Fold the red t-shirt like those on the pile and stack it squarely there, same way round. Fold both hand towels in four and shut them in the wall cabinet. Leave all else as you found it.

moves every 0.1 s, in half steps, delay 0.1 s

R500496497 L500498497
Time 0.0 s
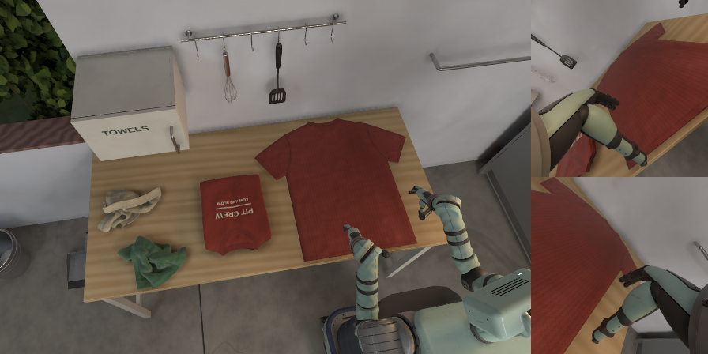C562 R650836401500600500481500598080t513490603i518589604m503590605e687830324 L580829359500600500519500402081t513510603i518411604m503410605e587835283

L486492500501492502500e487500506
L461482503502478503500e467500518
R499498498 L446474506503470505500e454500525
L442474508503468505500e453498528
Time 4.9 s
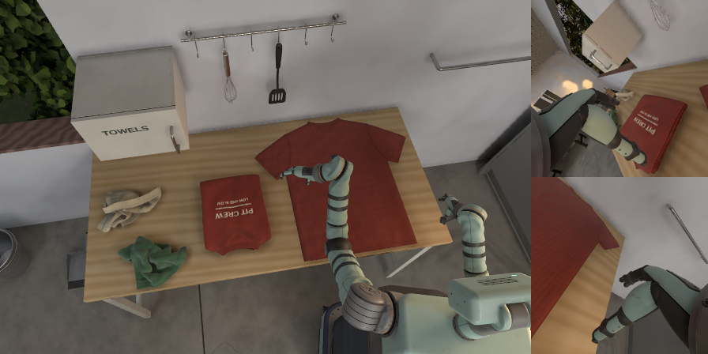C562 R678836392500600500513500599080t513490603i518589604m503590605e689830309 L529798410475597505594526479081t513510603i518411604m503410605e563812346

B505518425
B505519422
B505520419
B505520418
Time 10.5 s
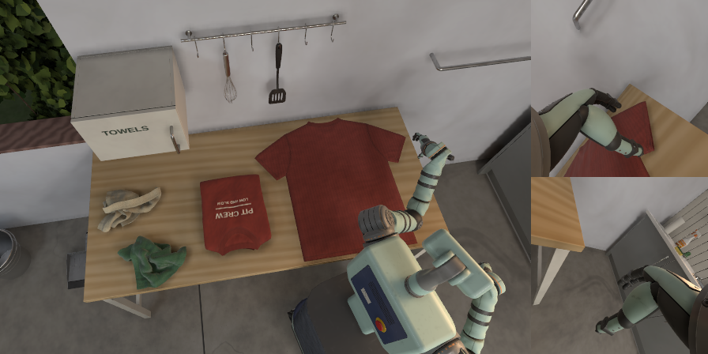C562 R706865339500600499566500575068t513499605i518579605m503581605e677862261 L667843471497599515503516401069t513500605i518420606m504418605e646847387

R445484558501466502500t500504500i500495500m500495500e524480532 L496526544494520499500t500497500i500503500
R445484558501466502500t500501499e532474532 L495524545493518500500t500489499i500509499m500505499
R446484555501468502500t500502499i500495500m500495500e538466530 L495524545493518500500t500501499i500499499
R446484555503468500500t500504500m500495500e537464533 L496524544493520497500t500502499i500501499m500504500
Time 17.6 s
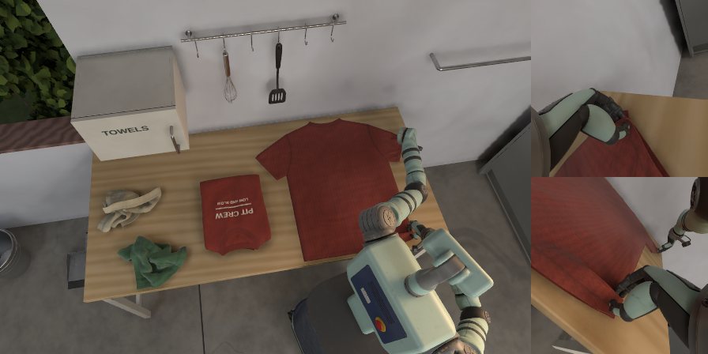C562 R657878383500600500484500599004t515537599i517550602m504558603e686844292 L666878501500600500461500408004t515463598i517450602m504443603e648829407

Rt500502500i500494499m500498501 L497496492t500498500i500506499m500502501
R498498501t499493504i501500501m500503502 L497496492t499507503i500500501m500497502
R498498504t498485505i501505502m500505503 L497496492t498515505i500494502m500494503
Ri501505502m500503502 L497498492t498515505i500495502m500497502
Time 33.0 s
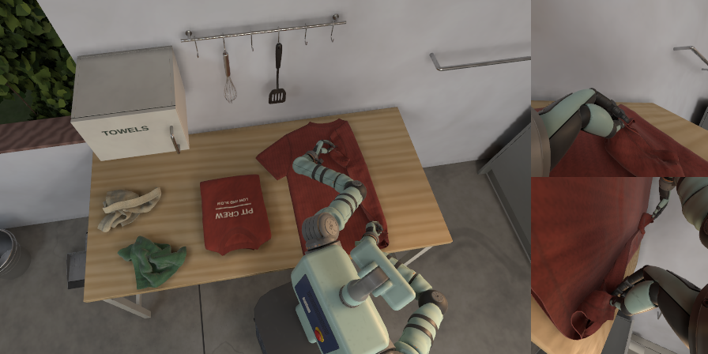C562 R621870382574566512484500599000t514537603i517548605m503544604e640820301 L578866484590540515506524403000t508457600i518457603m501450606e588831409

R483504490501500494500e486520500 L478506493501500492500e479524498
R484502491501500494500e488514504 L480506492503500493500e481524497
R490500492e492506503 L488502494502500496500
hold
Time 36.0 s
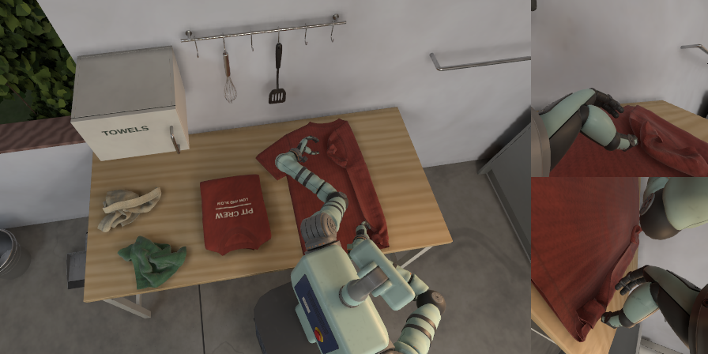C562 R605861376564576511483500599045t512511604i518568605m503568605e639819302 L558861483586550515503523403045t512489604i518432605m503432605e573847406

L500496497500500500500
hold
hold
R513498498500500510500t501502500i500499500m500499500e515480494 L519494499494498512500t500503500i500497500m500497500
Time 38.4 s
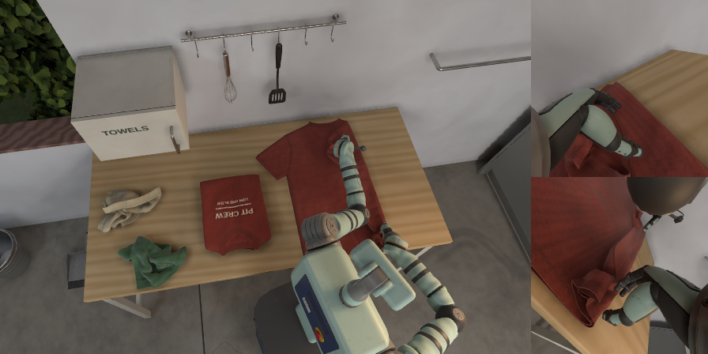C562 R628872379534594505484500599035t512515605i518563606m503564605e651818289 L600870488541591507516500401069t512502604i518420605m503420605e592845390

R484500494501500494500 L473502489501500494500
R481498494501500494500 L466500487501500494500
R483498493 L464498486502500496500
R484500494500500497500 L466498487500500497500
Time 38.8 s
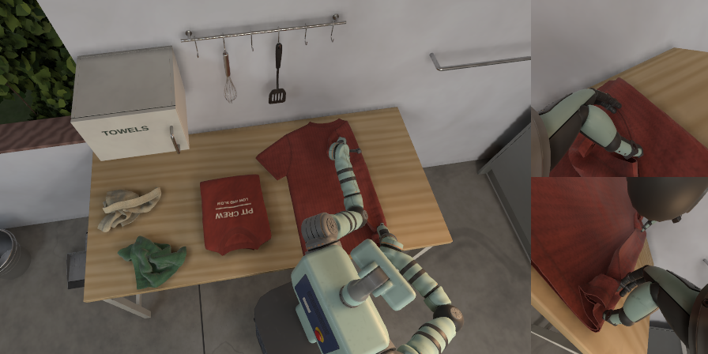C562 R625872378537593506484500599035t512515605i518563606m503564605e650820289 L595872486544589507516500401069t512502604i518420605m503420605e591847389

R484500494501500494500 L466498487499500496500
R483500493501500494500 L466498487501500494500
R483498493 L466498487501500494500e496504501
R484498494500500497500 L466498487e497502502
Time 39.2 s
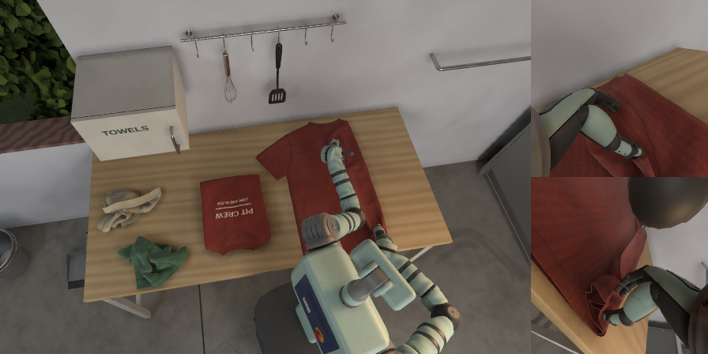C562 R621873377540591507484500599035t512515605i518563606m503564605e649821290 L588873484547588508516500401069t512502604i518420605m503420605e589849388

R484500494501500494500 L465496488502500496500
R483500493 L465498488502500496500
R482498491500500497500e496498508 L466498487500500497500
R483498493500500497500 L465498488500500497500
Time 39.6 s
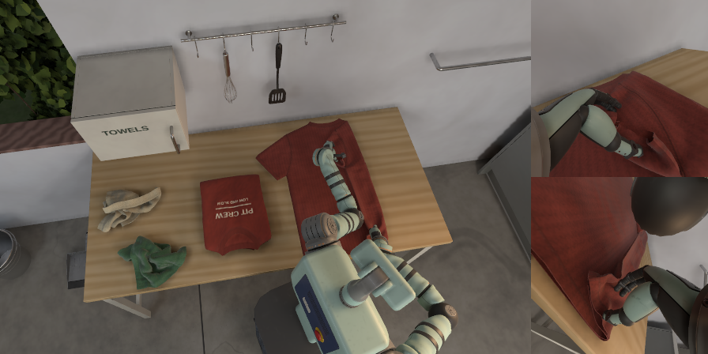C562 R617874376542590507484500599035t512515605i518563606m503564605e647822292 L580873481550586509516501401069t512502604i518420605m503420605e587851388

R481498494500500497500 L465498488500500497500
R481498494500500497500 L464500486499500496500
R483498493500500497500 L465500485
R483498493502500496500 L466498487500500497500
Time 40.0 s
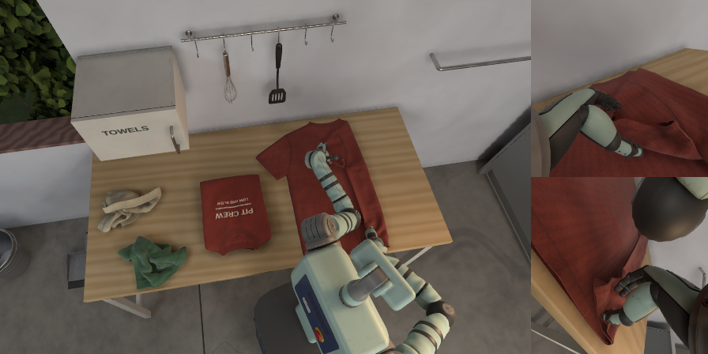C562 R614874375545589507484500599035t512515605i518563606m503564605e646823293 L572874479552585509516500401069t512502604i518420605m503420605e585852389

R483500493502500496500 L465498488500500497500
R483500493499500496500 L464498486500500497500
R483498493 L464498486500500497500
R481498494500500497500 L465500488500500497500
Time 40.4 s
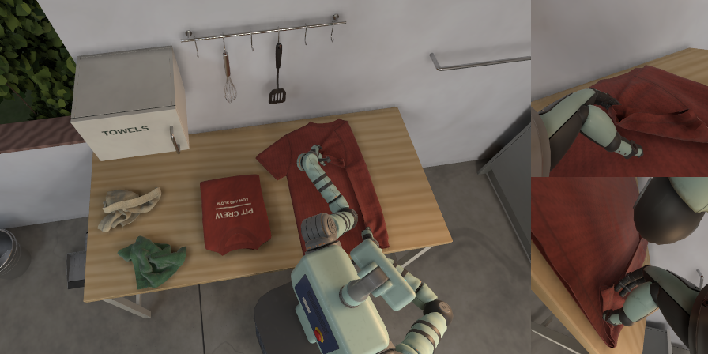C562 R610874374547588508484500599035t512515605i518563606m503564605e644824294 L564874476554584509516500401069t512502604i518420605m503420605e582854390

R481498494 L466500487500500497500
R483496493 L464498486500500497500
R484492491 L465494488
R485480496499500508500 L473478489499500506500
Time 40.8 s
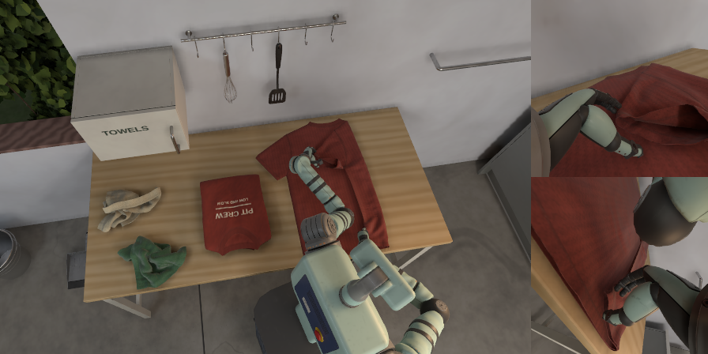C562 R607874373548587508484500599035t512515605i518563606m503564605e642826295 L557875474556583509516500401069t512502604i518420605m503420605e578855392

R486466498497500517500 L480462492497500517500e506486515
R488460496498500521500 L484452494496500522500
R488458496496500522500 L485450496496500522500
R488460496496500522500 L485452496496500522500
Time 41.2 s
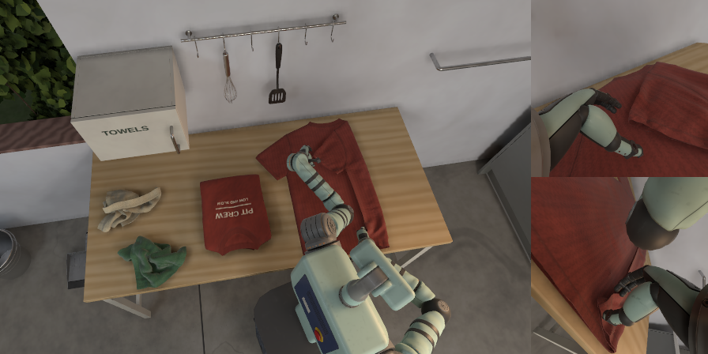C562 R604869373538592506484500599035t512515605i518563606m503564605e644824295 L553868473547588508516500401069t512502604i518420605m503420605e579852394

R489462498497500519500 L483454497498500521500
R492474499498500511500 L489470495499500513500
hold
L499496498
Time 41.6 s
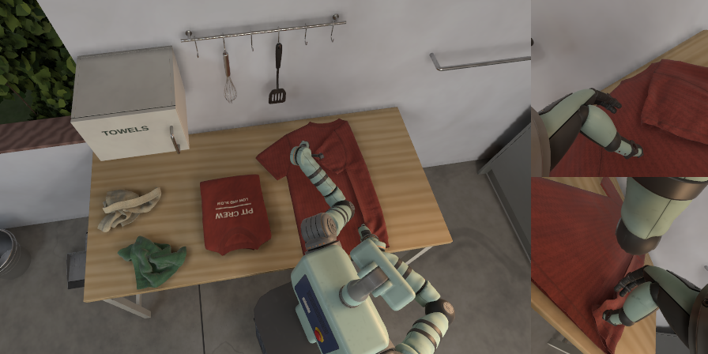C562 R601861373526597504484500599035t512515605i518563606m503564605e645821295 L549860472534594506516501401069t512502604i518420605m503420605e580850397

hold
hold
hold
B496501500
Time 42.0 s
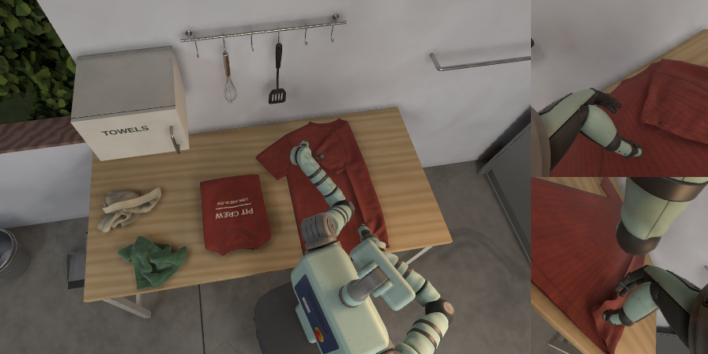C562 R601862373526597504484500599035t512515605i518563606m503564605e645821295 L549860473534594506516501401069t512502604i518420605m503420605e580850397

B486503500
B471507500
R489494495 B458510500
L485494496499500498500 B450512500
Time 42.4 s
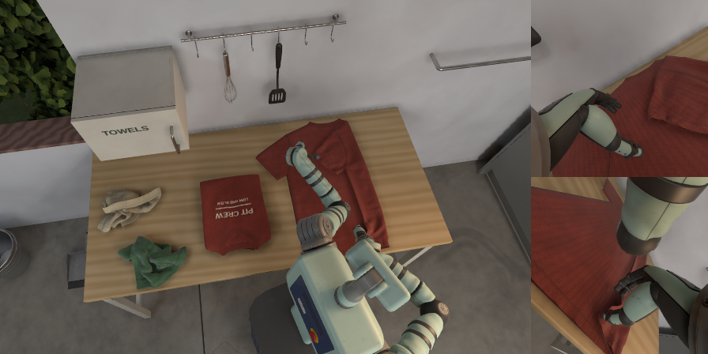C562 R594862371525597504484500599035t512515605i518563606m503564605e639821294 L542861471533594506516501401069t512502604i518420605m503420605e573850397

L492496496 B447513500
B449512500
B455510500
B466508500
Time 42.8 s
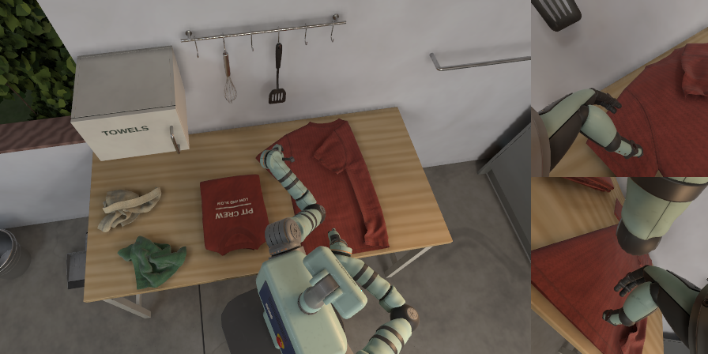C562 R568861367526596504484500599035t512515605i518563606m503564605e616821290 L517860467534594505516500401069t512502604i518420605m503420605e551850393

B481505500
hold
hold
hold
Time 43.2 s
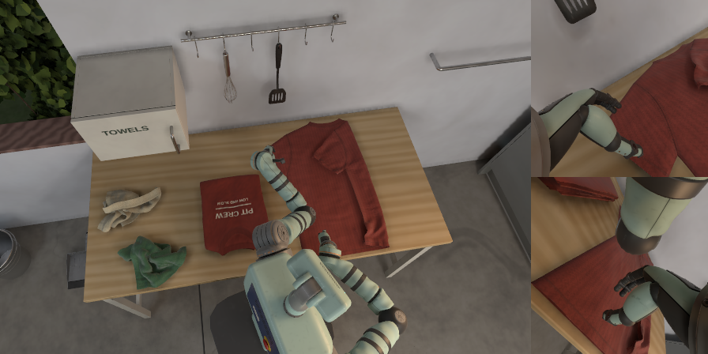C562 R561861366526596504484500599035t512515605i518563606m503564605e606821288 L510860466534594505516500401069t512502604i518420605m503420605e541850391

hold
hold
hold
hold
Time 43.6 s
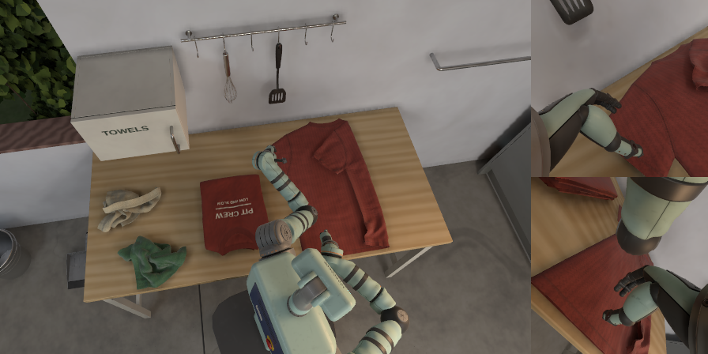C562 R562861366526597504484500599035t512515605i518563606m503564605e606821288 L510860466534594506516500401069t512502604i518420605m503420605e541850391

hold
R487500495499500506500i500501500 L492498503497488507500t500498500i500502500m500502500
R470502492498500511500t500499500m500501500 L480498506493476515500t501493501i500504501
R463504492498500514500 L476500507493472517500t500498500i500502500m500502500
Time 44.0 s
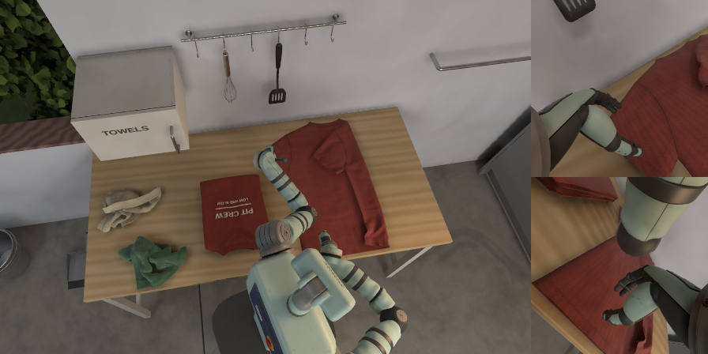C562 R559862366522598503484500599036t512515605i518564606m503564605e606822288 L508861467528596506525498403066t512500605i518421606m503421605e540851391

R464504494498500514500t500498500i500502500m500502500 L476500507493470517500t500496500i500504500m500505500
R465504492499500513500i500501500 L477500509493470517500m500505500
R467504491499500513500i500502500 L480500509493472517500t500497500i500504500m500505500
R467504491498500514500 L479500508493472517500t500497500i500504500m500505500
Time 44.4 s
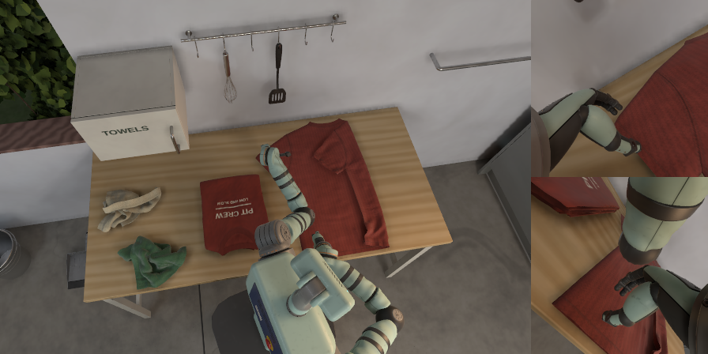C562 R551864365512599502484500599039t512513605i518565606m503566605e603825289 L503862470514599504546497411058t513496605i518425606m503426605e538852391

R465504492498500514500t501499500m500501500 L477500509494472516500t500496500i500504500m500505500
R465504492498500514500 L478502510494472516500i500504500m500505500
R468504493499500513500e495500503 L480502509494474516500t500497500i500504500
R481500494499500508500t500499500e501494504 L486498505495484511500t500496500
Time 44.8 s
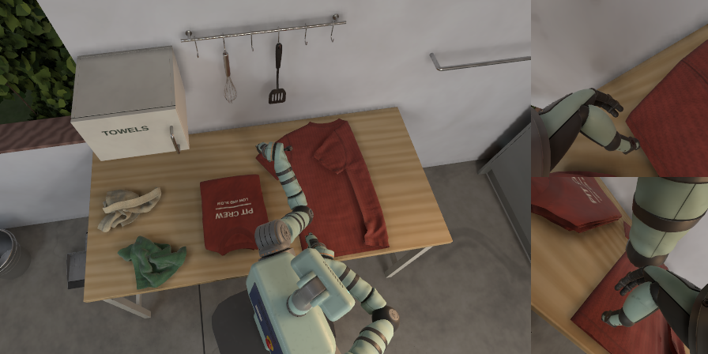C562 R544866363501600500484500599041t513513605i518566605m503566605e601827290 L498863472501600501564500423049t513492605i518430606m503431605e536852392

R493498497500500503500e501496502 Lt500498500
Lt501486498i500509499m500506499
Lt500499500i500502500m500501500
R499496496 Li500499500
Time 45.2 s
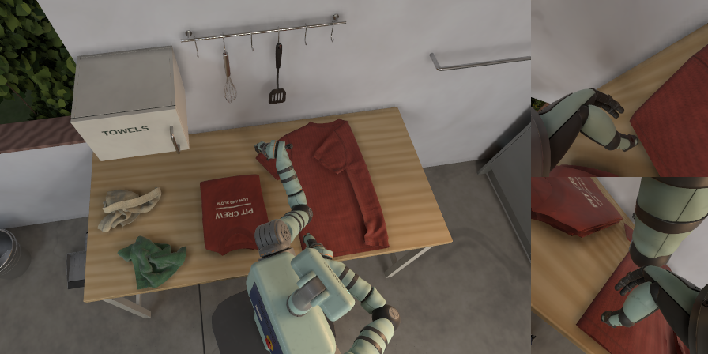C562 R543866363500600500484500599041t513512605i518566605m503567605e601827290 L497863472500600500566500425036t513484604i518437605m503435605e536851393

hold
L499498498
Lt500501500m500499500
L498498497
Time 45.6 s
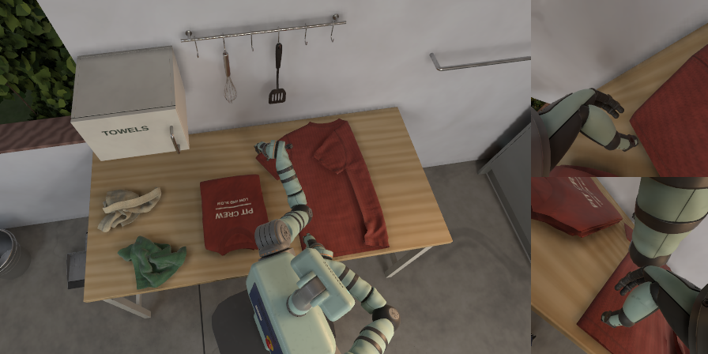C562 R543866363500600500484500599041t513512605i518566605m503567605e601827290 L497863473500600500566500425044t512489605i518433605m503433605e536851393

hold
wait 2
Le514490502
Le543468506
Le563450510
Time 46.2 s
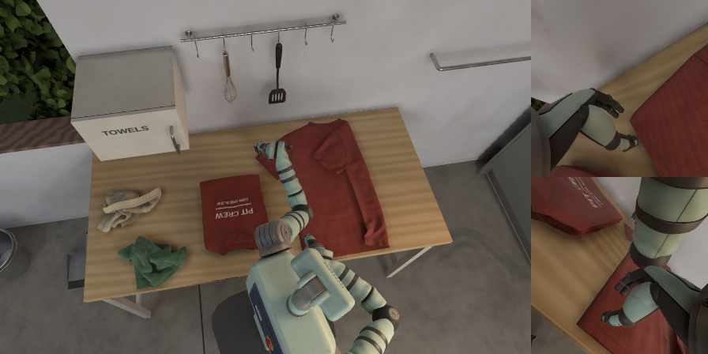C562 R543866363500600500484500599041t513512605i518566605m503567605e601827290 L497863472500600500566500425044t512489605i518432605m503432605e540848393

Le564440511
Le561432514
Le555426516
Le541436513
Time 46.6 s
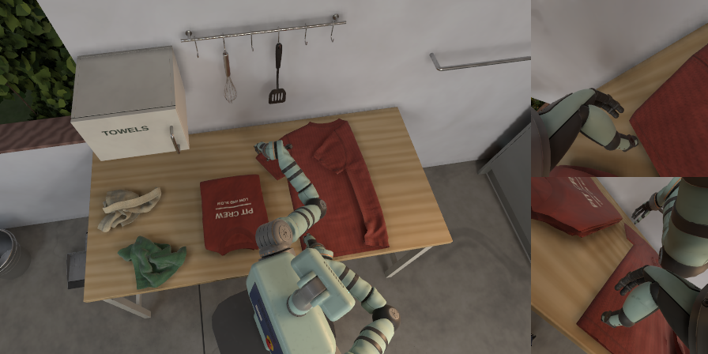C562 R543866363500600500484500599041t513512605i518566605m503567605e601827290 L497863472500600500566500424044t512489605i518432605m503432605e554834396

hold
hold
hold
R498508497e502498499 L499508498
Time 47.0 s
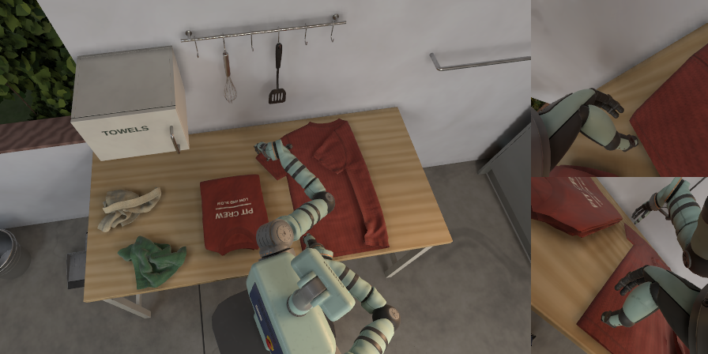C562 R543866363500600500484500599041t513512605i518566605m503567605e601827290 L497863472500600500566500425044t512489605i518432605m503432605e556830397

R498518497e502496499 L499522498
R498522497e503496500 L500526500
R499520498e503496500 L500526500
R500520497e500502497 L499524498
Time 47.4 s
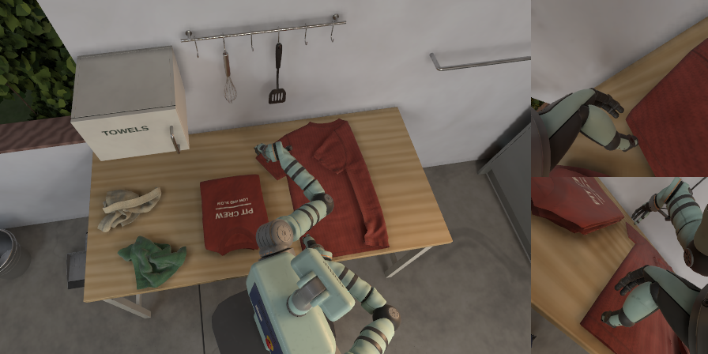C562 R543869363500600500484500599041t513512605i518566605m503567605e602826290 L497868473500600500566500425044t512489605i518432605m503432605e555832396

R500520497e498508497 L499524498
R498520497 L499526498
R498518497 L499524498
R498512497 L499512498
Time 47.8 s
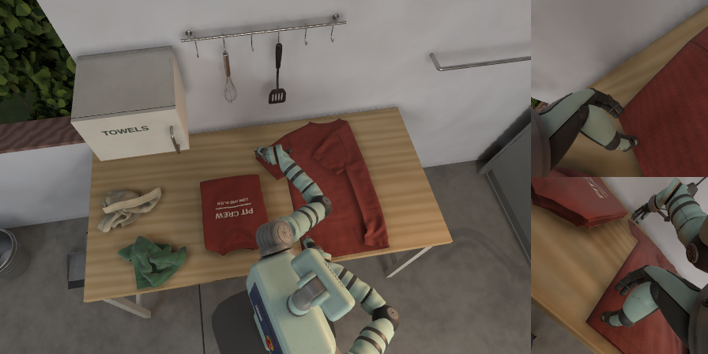C562 R543874363500600500484500599041t513512605i518566605m503567605e601828290 L497874473500600500566500425044t512489605i518432605m503432605e554835395

hold
L499496498
R500496497
L499498498
R499504498e501496502 L499504498
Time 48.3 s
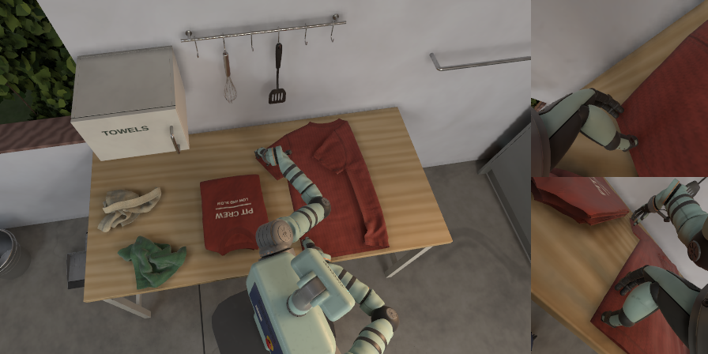C562 R543876363500600500484500599041t513512605i518566605m503567605e601829289 L497876473500600500566500425044t512489605i518432605m503432605e553837395

R499510498t500502500i500498500m500498500e501494504 L498510497t500498500i500502500m500502500
R499506498t500506500i500496500e500494503 L499506496t501492499i500505499
R498502501t501516497i499490498m500495499e500496503 L503500493t501480496i500513498m500506499
R498500504t502529492i499482496m501491498 Lt503467490i499521495m500511497
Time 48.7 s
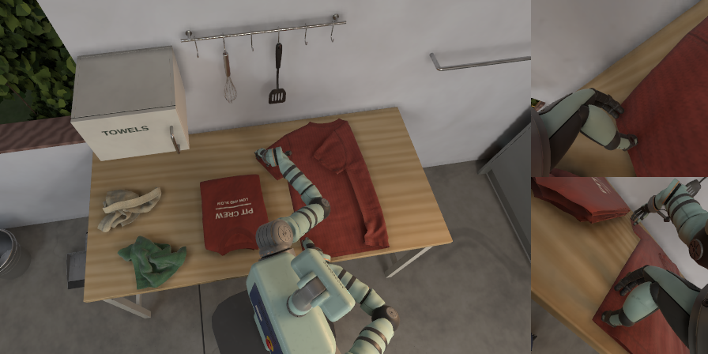C562 R543878363500600500484500599037t513514605i518564606m503565605e601828290 L497878473500600500566500425039t513486604i518435605m503434605e553837394

R498500504t504535486i499477492m501486496 L502500496t503466486i499523493m500514496
Rt503526489i500482494m501487497 L503498493t502476490m500512497
R498498501t501510497i500491498m500492499 L503496493t500493499i500507499m500508500
R498496501t500504500i500494499m500498501 L503496493t500500502i500504500m500502502
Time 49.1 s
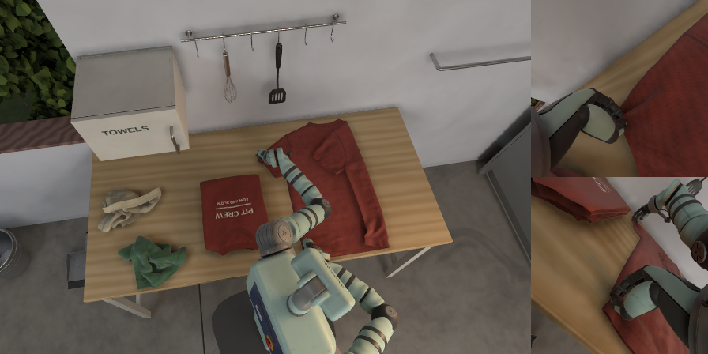C562 R542878364500600500484500599000t515538599i518550603m504551602e600828291 L498878472500600500566500425000t514460598i517450602m503449602e554838393

R498496501t499501501i500495500 L501496494t500503502i500503500
R498498501t499498501i500496499m500500501 L501498494t499506503i500501500m500498501
R500498503t499498502i500497500m500500501 L503498493t499510504i500498501m500498501
R500498503t499496502i500499500 Lt499512504i501495502m500497502
